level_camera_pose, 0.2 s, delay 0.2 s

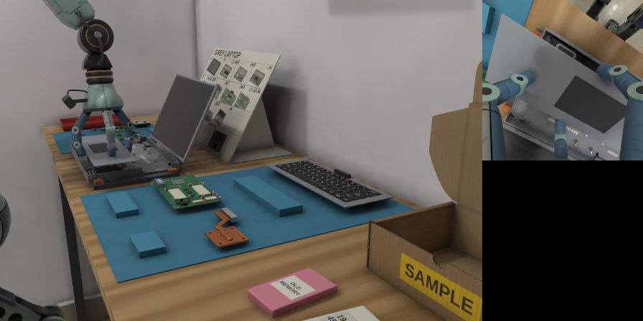R -314 279 1065, 5 99 -13, -43 14 89, 94, tips 0 -48 147, 53 26 147, -51 25 147. Base. Camera 345, 0 28 96, 100 2 0
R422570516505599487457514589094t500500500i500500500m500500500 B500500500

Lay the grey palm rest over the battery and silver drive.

R415572523504599488457513589079i489497501m512498500
